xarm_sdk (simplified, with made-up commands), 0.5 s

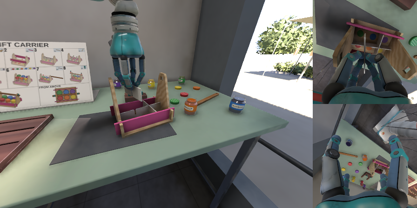R 364 -318 317, 0 0 -100, 0 100 0, 126, tips 0 -73 123, 72 0 123, 0 72 123, -72 0 123. L 472 19 109, -1 0 -100, 98 -19 -1, 0, tips 0 6 123, 8 0 123, 0 -8 123, -6 0 122. Base. Head -8 27. Camera 168 -13 200, 88 -12 -46, -14 -99 0
right.set_servo_cartesian([363.9, -317.9, 316.6, 180.0, -0.1, -180.0])
right.set_gripper_position(850)
right.move_thumb(0.0, -72.5, 123.2)
right.move_index(72.4, 0.0, 123.3)
right.move_middle(0.0, 72.4, 123.3)
right.move_ring(-72.4, 0.0, 123.3)
left.set_servo_cartesian([472.1, 19.1, 109.2, -179.3, 0.0, 79.0])
left.set_gripper_position(1)
left.move_thumb(0.0, 5.9, 122.8)
left.move_index(7.6, 0.0, 122.7)
left.move_middle(0.0, -7.7, 123.1)
left.move_ring(-6.4, 0.0, 122.3)
base.move(0.0, 0.0, 0.0)
head.move(-7.8, 27.1)

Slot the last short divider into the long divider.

right.set_servo_cartesian([363.8, -317.8, 316.6, 180.0, -0.1, -180.0])
left.set_servo_cartesian([472.9, 18.1, 77.4, -179.5, 0.2, 79.1])
left.set_gripper_position(0)
left.move_thumb(0.0, -14.8, 108.0)
left.move_index(-21.4, 0.0, 99.3)
left.move_middle(0.0, 22.5, 98.6)
left.move_ring(20.6, 0.0, 99.3)
